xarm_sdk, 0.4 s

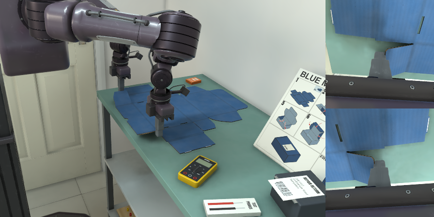R 389 -184 889, 0 -1 -100, 0 -100 1, 0. L 389 189 888, 0 1 -100, 0 -100 -1, 0. Base. Camera -40 -1013 1470, 41 78 -46, 89 -45 4
right.set_servo_cartesian([389.2, -184.3, 889.1, 179.7, 0.1, 0.1])
right.set_gripper_position(0)
left.set_servo_cartesian([389.1, 189.4, 888.4, -179.4, 0.0, 0.1])
left.set_gripper_position(0)
base.move(0.0, 0.0, 0.0)

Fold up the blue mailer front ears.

right.set_servo_cartesian([389.8, -143.8, 913.6, 184.9, 0.2, 0.1])
left.set_servo_cartesian([389.9, 148.5, 913.4, -184.9, 0.1, 0.2])
base.move(-0.1, -0.1, 0.0)
